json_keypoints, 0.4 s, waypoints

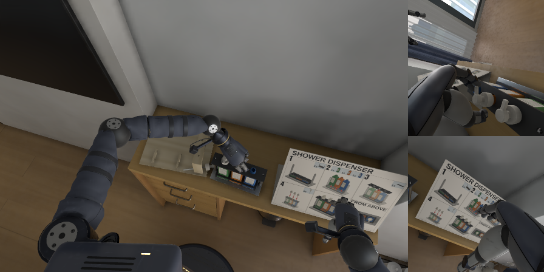R 429 -350 1143, 0 0 -100, 100 0 0, 96, tips 15 -12 123, 21 106 124, 4 106 125, -13 107 122, -28 104 102. L 544 -11 1014, 27 -17 -95, 51 86 -1, 46, tips 15 -17 124, 24 -78 126, 7 -77 125, -10 -40 65, -21 -40 57. Base. Camera 157 -108 1995, 40 24 -89, 42 -90 -6
{"right": {"points": [429.4, -349.7, 1262.9, 371.4, -349.7, 1142.9, 487.4, -349.7, 1142.9], "thumb": [15.0, -12.0, 123.1], "index": [21.1, 105.7, 124.2], "middle": [4.0, 106.3, 125.3], "ring": [-12.5, 106.7, 121.6], "little": [-28.1, 104.4, 102.2]}, "left": {"points": [512.0, 9.6, 1127.5, 561.1, 16.9, 1013.4, 527.7, -39.5, 1014.3], "thumb": [14.6, -16.8, 124.3], "index": [23.9, -78.0, 126.1], "middle": [6.7, -76.7, 125.0], "ring": [-9.9, -40.4, 64.5], "little": [-21.4, -39.5, 57.1]}, "base": [0.0, 0.0, 0.000]}

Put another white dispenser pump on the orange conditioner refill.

{"right": {"points": [429.4, -350.2, 1262.4, 371.4, -350.2, 1142.4, 487.4, -350.2, 1142.4]}, "left": {"points": [522.0, -15.7, 1135.2, 546.1, 15.7, 1017.4, 547.8, -49.1, 1018.3], "thumb": [14.7, -16.0, 124.2], "index": [23.3, -76.4, 125.9], "middle": [6.8, -76.3, 124.9], "ring": [-10.1, -40.7, 64.6], "little": [-21.3, -39.6, 59.4]}, "base": [0.6, 0.0, -0.001]}
